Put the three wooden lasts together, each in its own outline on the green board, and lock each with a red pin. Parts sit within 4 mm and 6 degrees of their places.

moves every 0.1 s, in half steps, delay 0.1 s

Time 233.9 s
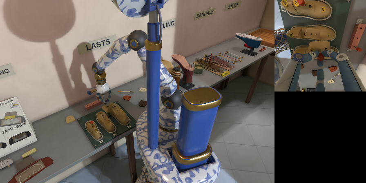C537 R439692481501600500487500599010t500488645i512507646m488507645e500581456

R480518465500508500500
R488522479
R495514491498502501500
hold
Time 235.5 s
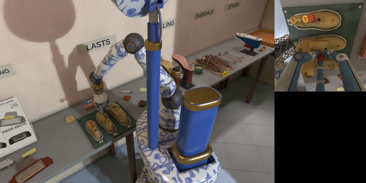C537 R438700468501600498495503600010t500488645i512507646m488507645e495583453

R500508500
R500506500
hold
hold
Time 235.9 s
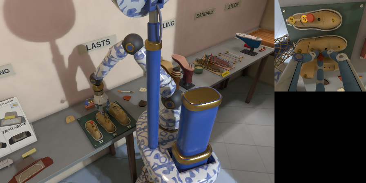C537 R438702468501600498495502600010t500488645i512507646m488507645e494584453

R501502502
R500506500
R500510500
R502514499
R502516499
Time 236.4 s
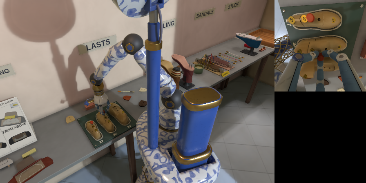C537 R438703468501600498495502600010t500488645i512507645m488507645e493584453

R500514500
hold
hold
hold
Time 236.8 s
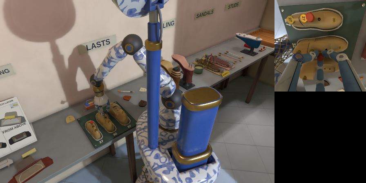C537 R438704468501600498495502600010t500488645i512507645m488507645e493585453

Rt500489499i504502498m495503499
Rt500492497i506504499m494504499
Rt500492497i506504499m494504499
Rt500492500i507505499m494505499
Rt500495503i507504502m493504502
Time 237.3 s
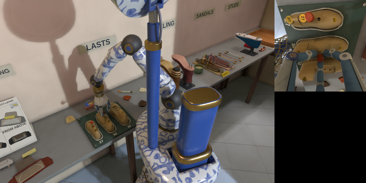C537 R438705468501600498495503600024t500479642i517510644m483510644e492585453

Ri504502502m496502502
Rt500500503i502501503
hold
Rm501499501
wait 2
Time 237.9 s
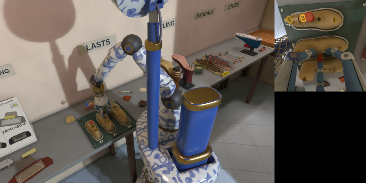C537 R438705468501600498495503600033t500476647i522513647m479512647e492585453

hold
R502482499t500501500i498499500m501499500
R499464503500498500500t500504499i496497498m505497498
R493454520500494500500t500501500i498499500m501500500
R486456540500490500500
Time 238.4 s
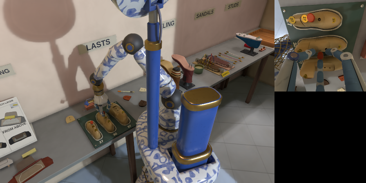C537 R438701468501600498494502600030t500477646i520512646m480511646e494583453

R475472568500484500500
R464492590501476502500m499500500
R461508604501470502500
R459514609501466502500
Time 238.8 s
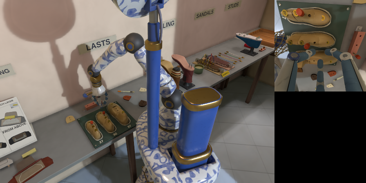C537 R433695482501600498482502598030t500477647i520512647m480512647e494586459

R459516609503464501500
R459518605504466502500
R465520594502470503500
R470522584501474502500
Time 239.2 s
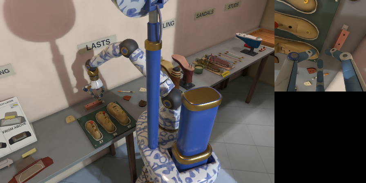C537 R424698506501600499457502590030t500477647i520512647m480511646e487598472

R475524568503480501500
R479528551503486501500
R485528534502492503500
R493526520501494502500
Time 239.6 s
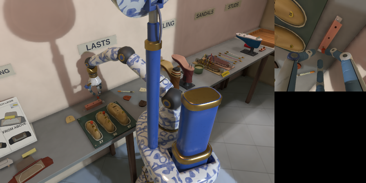C537 R418704522501600499443501582030t500477647i520512647m480511646e482614482

R498516508
hold
hold
hold
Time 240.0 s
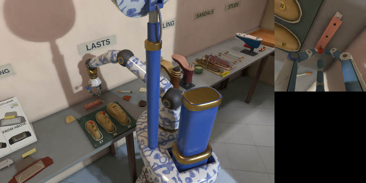C537 R418707524500600499441501581030t500477647i520512647m480511646e481616483

R499506498
R497512499501500502500
R498518501
R500522500503502501500
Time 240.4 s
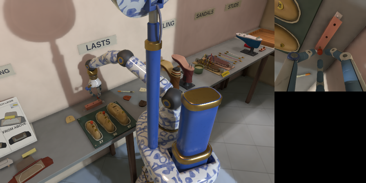C537 R417709524500600500441500581030t500477647i520512647m480511646e481616483

R500522500
R500520500500500500500
R500516500
R500510500
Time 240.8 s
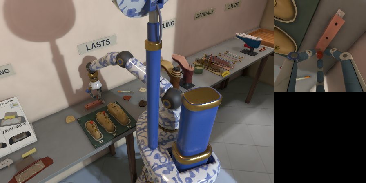C537 R417714524500600501442499581030t500477647i520512647m480511646e480618484

R500504500
hold
hold
hold
R502498499t500505500i496497500m504498500
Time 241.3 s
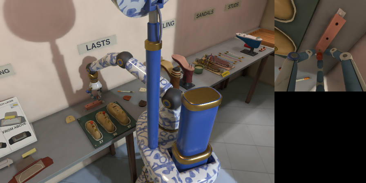C537 R417715524500600501442499581030t500477647i520512647m480511646e480619484

R503498498
Rt500505500i496497500
Rt500505500i495497500m504498500
Rt500505500i495498500m504498500
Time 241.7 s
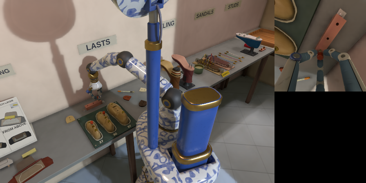C537 R417714524500600501442499581020t500482647i516509647m484509646e480619484

Rt500505500i495498500m504498500
Rt500505500i495497500m504498500
Rt500508496i488493494m511493494
Rt500517490i478487484m522487485
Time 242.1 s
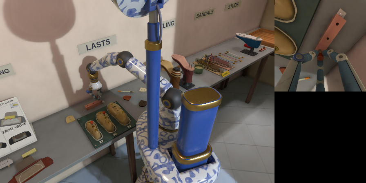C537 R417714524500600501442499581014t500486647i513508648m486508647e480619484

Rt500524484i470482474m531482475
Rm530483476
Ri471484476
Ri472484477
hold
